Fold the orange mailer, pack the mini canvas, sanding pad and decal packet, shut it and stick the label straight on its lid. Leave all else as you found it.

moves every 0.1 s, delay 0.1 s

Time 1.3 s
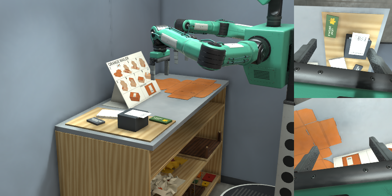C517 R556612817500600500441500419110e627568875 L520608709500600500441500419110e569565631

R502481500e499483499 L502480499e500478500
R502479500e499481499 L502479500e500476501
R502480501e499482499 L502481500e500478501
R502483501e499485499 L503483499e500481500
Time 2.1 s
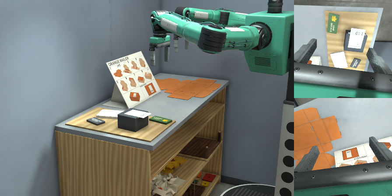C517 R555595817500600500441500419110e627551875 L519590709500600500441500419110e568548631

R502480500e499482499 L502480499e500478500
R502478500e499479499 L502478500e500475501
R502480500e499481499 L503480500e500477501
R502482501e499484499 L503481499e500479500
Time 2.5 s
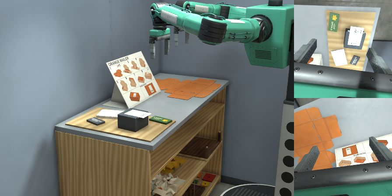C517 R556586817500600500441500419110e627543875 L519582709500600500441500419110e569540631

R502480501e499482499 L502480499e500477500
R502479500e499479498 L502478500e499474501
R502479500e499480498 L502479500e500474500
R502479500e498481498 L502479499e500476500
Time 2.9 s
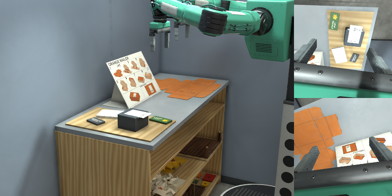C517 R556578817500600500441500419110e627534875 L519573709500600500441500419110e568531631

R501477500e498479498 L503476499e500475500
R501477500e499478498 L503477499e500474501
R502480500e499482499 L503480499e500476501
R502480501e499482499 L502480500e500476501
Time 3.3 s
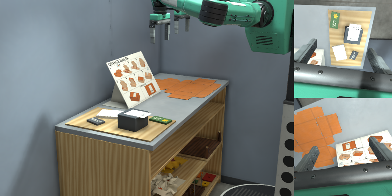C517 R555568817500600500441500419110e627525875 L520564709500600500441500419110e569522631

R502481501e499483499 L502481500e500478501
R502484500e499486499 L503484499e500481501
R502484500e498485498 L503484499e500481500
R502484500e499484499 L502484499e499480500
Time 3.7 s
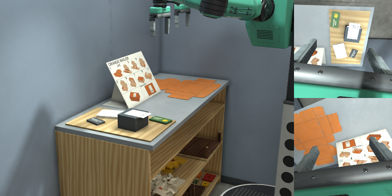C517 R556561817500600500441500419110e627517875 L519556709500600500441500419110e569515631

R502487500e499485499 L502486499e499483501
R502491500e499490499 L503490500e499487501
R502494501 Le500491500
hold
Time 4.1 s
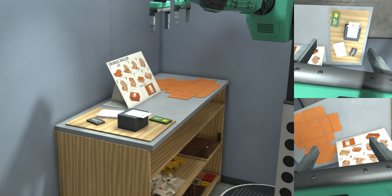C517 R556556817500600500441500419110e627513875 L519552709500600500441500419110e568511631

L502498499
hold
L503498499
hold
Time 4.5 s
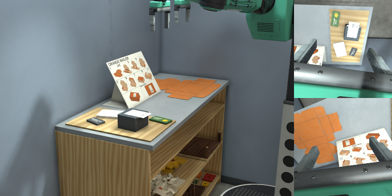C517 R556556817500600500441500419110e627513875 L519552709500600500441500419110e568511631

B501502496
B505507484
B511514467
B516521452
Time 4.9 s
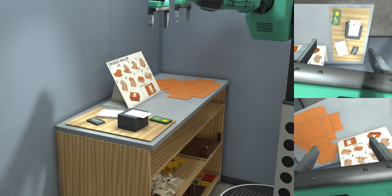C517 R557555822500600500437500422110e630513876 L515551716499600500437500422110e559510635

B520525442
B522527437
B522527437
B520525441
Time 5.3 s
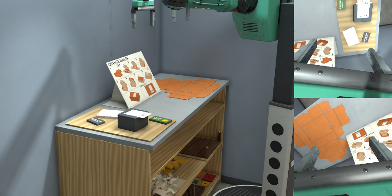C517 R556557841501600500424501435110e640513880 L495552744500600500424500435110e525510657

B516520450
B511514464
B506508482
hold
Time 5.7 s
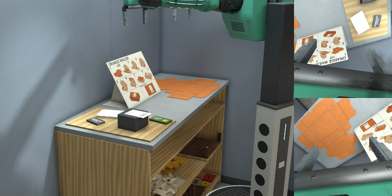C517 R560556852500600500417500445110e648513882 L488552764500600500417500444110e508511672

hold
hold
hold
hold
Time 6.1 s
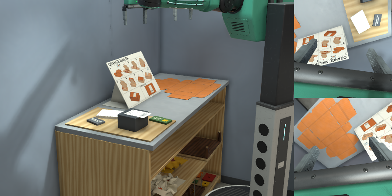C517 R560556851500600500417500444110e647513882 L489551762500600500417500444110e508511672

hold
hold
hold
hold
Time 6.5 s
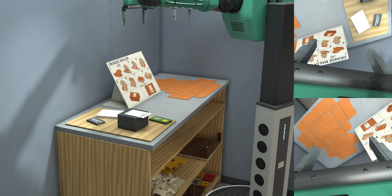C517 R559556852500600500417500444110e647513882 L488552763500600500417500444110e508511672

hold
R502500499
R501502497498501501500
R499505493495501502500
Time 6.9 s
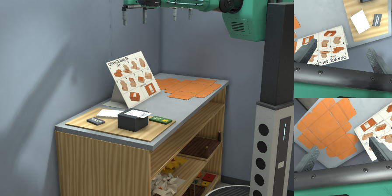C517 R559557851500600499417499445110e647513882 L489552763500600500417500444110e508511672

R498508489493502503500e501510501
R497511484490504504500e503513502
R496514479486505505500e504517503
R495515475483506506500e506522503
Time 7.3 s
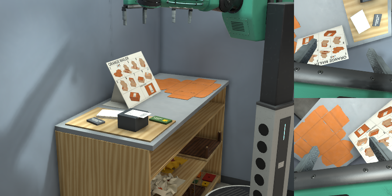C517 R557562844493598484414486450110e649519883 L489552763500600500417500444110e508511672

R494515471480509507500e507526503
R493513467477511507500e509528503
R493511465475512506500e509529502
R492506465472514506500e511533501
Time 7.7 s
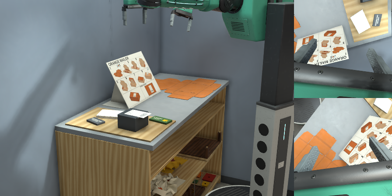C517 R553568831479587455411464473110e653530884 L489552763500600500417500444110e508511672

R491502466469517505500e514537500
R491499470466520504500e517540499
R490495475464522502500e518541497
R490492482462523500500e520542495
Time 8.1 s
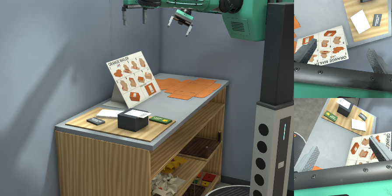C517 R548568818456554428412457521110e661547884 L489552763500600500417500444110e508511672

R490491490461525498500e522542493
R490492501460527496500e525543491
R492495511458527494500e527543488
R495501522457528492500e529542486
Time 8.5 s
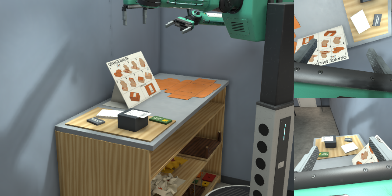C517 R543566817429513431430491571110e671564881 L489552763500600500417500444110e508511672

R498510531458529490500
R503520537458530488500
R508530541458530487500
R515540542460530486500
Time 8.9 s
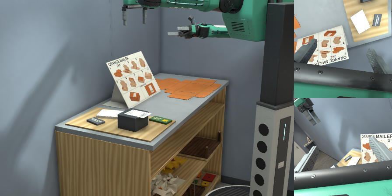C517 R543574833405494469470552580110e686581873 L489552763500600500417500444110e508511672

R522550541462530485500
R530559538463530484500
R538564532465529483500
R545567525468528482500
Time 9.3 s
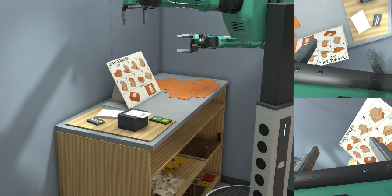C517 R556600849402513513517590541110e701592864 L489552763500600500417500444110e508510672

R551568517470527482500
R555567509473526482500e528514479
R558562503476525482500e525510482
R559556497479523482500e523508483
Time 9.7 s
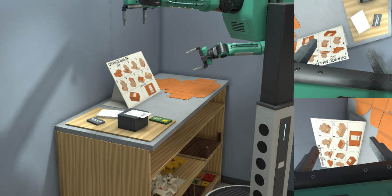C517 R580629854420548536547587488110e714598854 L489552763500600500417500444110e508510672

R559550492482521483500e522506483
R556543489484518484500
R551535487487516485500
R546528486489514487500
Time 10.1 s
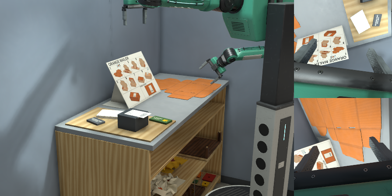C517 R604649849447575540558567453110e724600847 L489552763500600500417500444110e508510672

R540522487491511489500
R533517489493508491500
R525511491495506493500e505500497
R517507494497504495500e502500499
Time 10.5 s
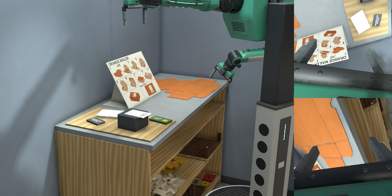C517 R618657844462585537559553439110e729600843 L489552762500600500417500444110e508510672

R509503497499502497500
R503500499500501499500
hold
hold
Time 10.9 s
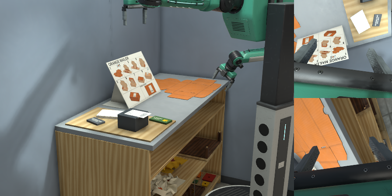C517 R621658843466587537559550436110e729601843 L489552763500600500417500444110e508510672

hold
hold
R502500500
R502499500
hold
R502499500
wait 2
L502499499
L501500499
L499503499501499500500
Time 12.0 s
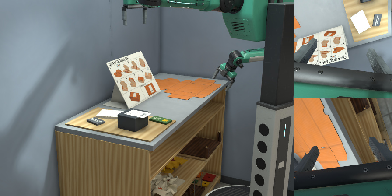C517 R621658843466587537559550436110e730600843 L489552763500600500417500444110e508510672

L497507500502499500500
L495512501502499499500
L494516501502499499500
L493520503503498499500
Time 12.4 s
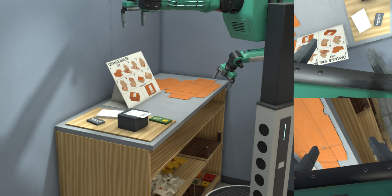C517 R621658843466587537559550436110e730600843 L486556763501600502418502443110e507517672

L492524505504498499500e498527504
L492528507504499499500e498534506
L493531511504499499500e498538509
L494535515504499499500e498542514
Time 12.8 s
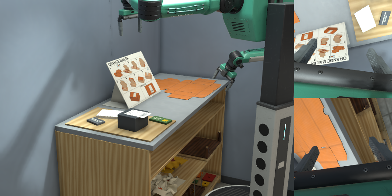C517 R621658843466587537559550436110e730600843 L482568766503600508419507441110e507530675

L497539520504500499500e499545517
L500541525503501499500
L503543531503502499500
L508544537504504499500
